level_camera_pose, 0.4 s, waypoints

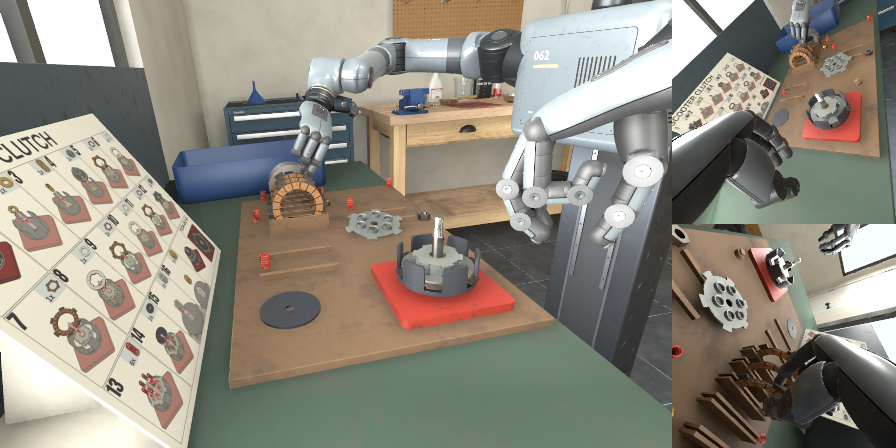R -78 191 764, -49 87 -10, 20 0 -98, 5, tips 25 27 124, 25 62 125, 6 35 76, -12 33 68. L 182 126 281, 1 100 -1, 82 -1 -57, 26, tips 16 -26 124, 25 -68 125, 6 -68 125, -13 -40 66. Base. Camera 310, -2 38 92, 100 6 0
R480548441451587490520500402005t500500500i500500500m500500500r500500500 L545531320501600499582499443026t500500500i500500500m500500500r500500500 B500500500

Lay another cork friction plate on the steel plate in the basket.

R480548441451587490520500402000t500508500i500495499 L546531320501600499582499443026r500500499
